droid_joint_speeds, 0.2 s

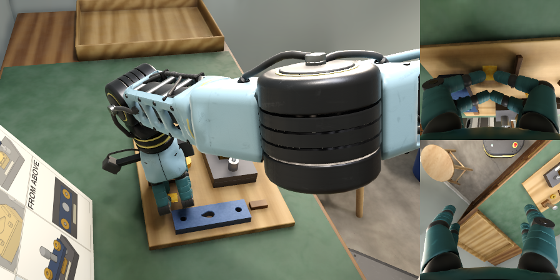R joints 128 30 -108 79 -59 98 137, 499 -147 1115, 0 0 -100, 0 100 0, 112, tips 19 -66 131, 19 66 131, -19 66 131, -19 -66 131. L joints 100 63 -122 92 108 -73 151, 436 329 812, -20 -16 -97, 61 -79 0, 9, tips 19 12 109, 19 -13 109, -19 -7 109, -19 7 109. Torso joints 646. Camera 179 743 1334, 34 -70 -63, -88 -47 4

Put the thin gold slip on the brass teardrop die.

[0.00, 0.00, 0.00, 0.00, 0.00, 0.00, 0.00, 0.00, 0.000, 0.000, 0.000, 0.000, 0.000, 0.000, 0.000, 0.000, 0.000, 0.000, 0.000, 0.000, 0.05, 0.02, 0.02, 0.03, 0.00, -0.05, 0.02, 1.00, 0.000, 0.000, 0.000, 0.000, 0.005, -0.005, 0.000, 0.005, -0.004, 0.000, -0.005, -0.004, 0.000]
